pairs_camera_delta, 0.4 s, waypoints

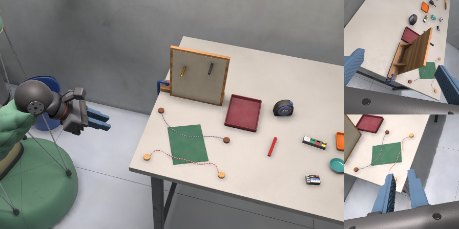R -187 22 1044, 71 30 63, 24 75 -62, 20. L -84 -530 1351, 72 63 30, -11 52 -84, 110. Camera 1156, 1 -64 -77

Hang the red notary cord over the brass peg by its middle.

R: position x=+100 y=+35 z=+118 rotation rx=-0.3 ry=+0.7 rz=+15.8 | L: position x=+0 y=+0 z=+0 rotation rx=+0.0 ry=+0.1 rz=+0.0
